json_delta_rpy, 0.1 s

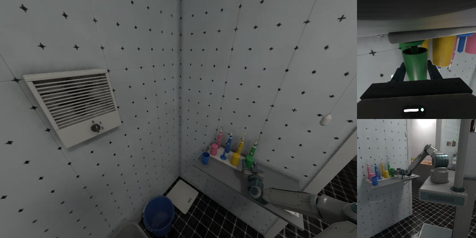R 651 -224 81, 100 -9 0, 9 100 0, 54. Base. Camera 13 164 734, 86 13 -48, 15 -99 0

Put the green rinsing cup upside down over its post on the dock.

{"arm": {"position": {"x": 0.3, "y": 0.0, "z": -5.8}, "grip": 0.45}}
